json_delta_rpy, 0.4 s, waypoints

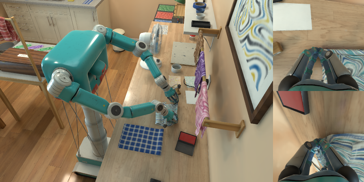R 655 -43 940, 63 18 -76, -56 78 -29, 3, tips 0 -5 126, 6 0 127, 0 11 123, -9 0 124. L 648 149 943, 64 -8 -77, 56 -63 53, 0, tips 0 5 125, 6 0 125, 0 -8 125, -6 0 122. Base. Camera 582 -909 2011, -16 71 -69, 98 22 -1

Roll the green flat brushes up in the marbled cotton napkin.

{"right": {"position": {"x": -15.1, "y": -1.8, "z": 5.3}, "rotation": {"roll": -1.1, "pitch": 2.8, "yaw": 0.5}, "grip": 0.00, "thumb": {"thumb_x": 0.0, "thumb_y": 17.9, "thumb_z": -10.8}, "index": {"index_x": -23.8, "index_y": 0.0, "index_z": -14.7}, "middle": {"middle_x": 0.0, "middle_y": -18.0, "middle_z": -10.6}, "ring": {"ring_x": 20.0, "ring_y": 0.0, "ring_z": -13.1}}, "left": {"position": {"x": -17.2, "y": -0.6, "z": 5.5}, "rotation": {"roll": 0.3, "pitch": 2.8, "yaw": -0.5}, "thumb": {"thumb_x": 0.0, "thumb_y": -17.1, "thumb_z": -10.4}, "index": {"index_x": -20.7, "index_y": 0.0, "index_z": -13.9}, "middle": {"middle_x": 0.0, "middle_y": 21.3, "middle_z": -13.8}, "ring": {"ring_x": 16.3, "ring_y": 0.0, "ring_z": -10.8}}, "base": {"forward": 0.2, "left": 0.0, "turn_left": 0.0}}
